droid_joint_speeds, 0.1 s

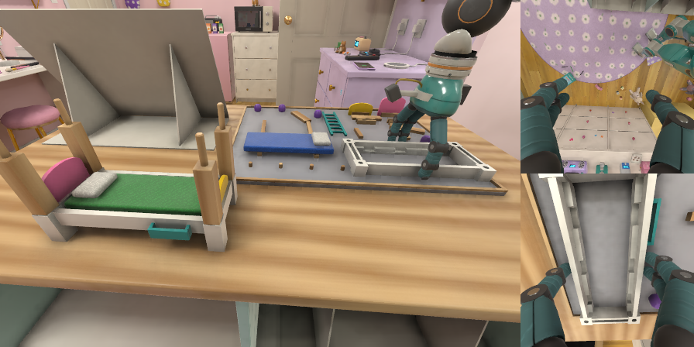R joints 68 114 -106 112 -83 42 -124, 232 -553 830, 1 1 -100, 65 -76 0, 103, tips 0 -60 146, 12 59 147, -12 60 147. L joints 63 111 -39 124 -64 93 -104, 300 389 1097, 0 0 -100, -76 -65 0, 112, tips 0 66 145, 12 -64 147, -12 -64 147. Torso joints 485. Base. Head -46 35. Camera 170 -63 1058, 57 -59 -57, -72 -70 0

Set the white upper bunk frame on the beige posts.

[0.00, 0.00, 0.00, 0.00, 0.00, 0.00, 0.00, 0.25, 0.000, 0.025, 0.001, 0.000, -0.026, 0.000, 0.000, -0.022, 0.000, 0.00, 0.00, 0.00, 0.00, 0.00, 0.00, 0.00, 0.11, 0.000, 0.000, 0.000, 0.000, 0.000, 0.000, 0.000, 0.000, 0.000, 0.000, 0.000, 0.000, 0.00, 0.00, 0.00]
